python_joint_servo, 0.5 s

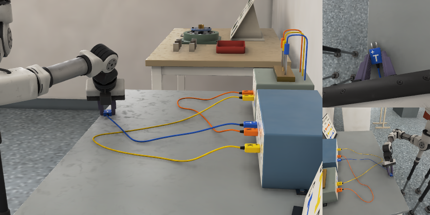R joints 73 79 -94 134 -77 70 -46, 553 89 17, -13 54 -83, 97 23 -1, 24. Torso joints 568. Camera 974 -1332 452, -17 95 -28, 99 17 -2
arm.servo_j([1.275, 1.384, -1.639, 2.335, -1.336, 1.228, -0.798])
arm.gripper.move(0.024)
torso.move(0.568)

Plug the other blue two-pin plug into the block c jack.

arm.servo_j([1.249, 1.430, -1.534, 2.319, -1.260, 1.245, -0.730])
arm.gripper.move(0.000)
